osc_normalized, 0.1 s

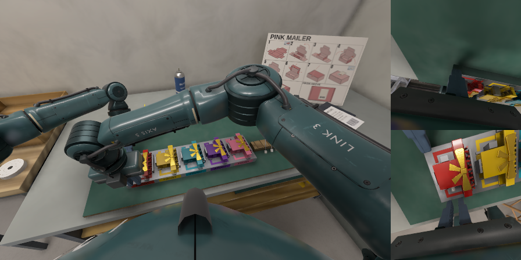R 302 180 895, 9 -6 -99, 19 -98 8, 13. L 420 233 878, -50 -12 -86, 23 -97 1, 0. Base. Head 0 46. Camera 109 -1 1309, 70 0 -72, 0 -100 0

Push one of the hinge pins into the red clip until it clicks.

[0.002, -0.015, 0.050, 0.000, 0.000, 0.000, 0.77, 0.022, 0.006, 0.034, 0.000, 0.000, 0.000, 1.00, 0.000, 0.000, 0.000, 0.000, 0.000]
